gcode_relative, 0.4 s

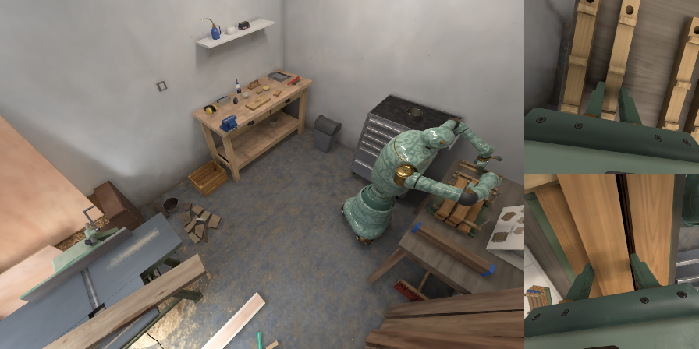R 470 41 938, 0 0 -100, -100 1 0, 59. L 485 503 838, 37 -1 -93, -1 -100 0, 23. Base. Camera 156 -1453 2236, -51 41 -75, 69 72 -8

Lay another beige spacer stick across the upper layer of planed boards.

T1 G91 G1 X0.6 Y0.3 Z-0.5 A0.0 B0.0 C0.0 S18.8
T2 G91 G1 X0.0 Y0.0 Z0.0 A0.0 B0.0 C0.0 S0.0
